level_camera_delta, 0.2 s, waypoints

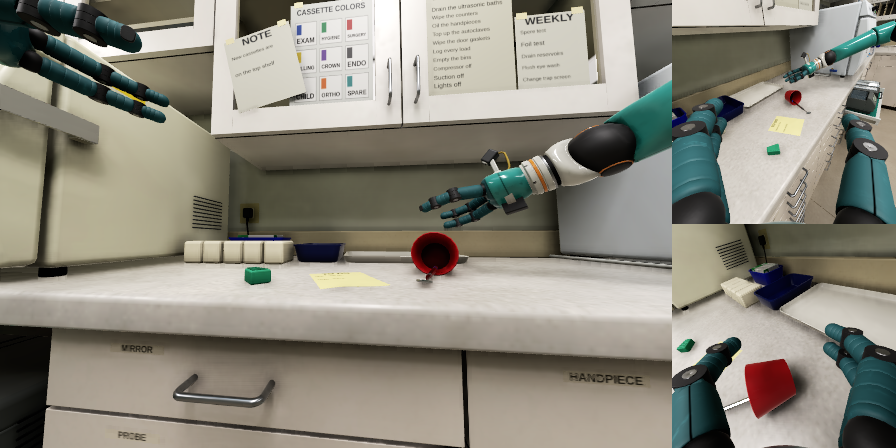R 217 -53 464, -70 32 64, 70 16 70, 93, tips 0 -58 145, 12 53 146, -12 53 147. L -209 -169 228, 84 14 52, 51 13 -85, 126, tips 0 75 145, 12 -74 147, -12 -74 147. Camera 65, 0 -7 100, 100 0 0

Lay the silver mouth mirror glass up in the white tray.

R491500481494518502484t500506500i500488495m500488496 L500500500
